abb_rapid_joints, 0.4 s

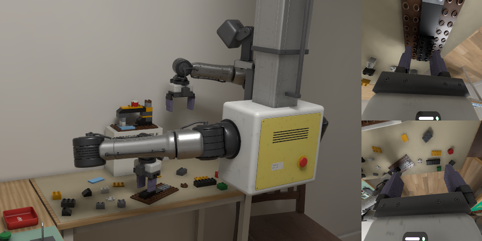R joints 109 8 -90 78 -72 96 -109, 528 37 311, 0 0 -100, 0 -100 0, 94. L joints 76 64 -93 131 76 -82 -2, 373 270 48, 0 0 -100, -94 -33 0, 43. Torso joints 421. Base. Camera -1098 1057 734, 82 -52 -24, -52 -85 5
T_ROB_R: MoveAbsJ [108.8,8.4,-90.0,78.4,-72.2,96.3,-109.0], vmax, fine, tool0;
T_ROB_R: g_MoveTo 94.0;
T_ROB_L: MoveAbsJ [76.3,64.2,-92.8,131.2,75.5,-82.5,-2.5], vmax, fine, tool0;
T_ROB_L: g_MoveTo 43.3;
Set_torso [421.3];
Set_base [0.0,0.0,0.0];

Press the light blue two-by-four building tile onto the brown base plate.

T_ROB_R: MoveAbsJ [109.0,8.3,-89.9,78.2,-72.1,96.5,-109.1], vmax, fine, tool0;
T_ROB_L: MoveAbsJ [83.4,62.0,-93.7,115.0,83.4,-82.7,-49.4], vmax, fine, tool0;
T_ROB_L: g_MoveTo 76.3;
Set_torso [418.7];
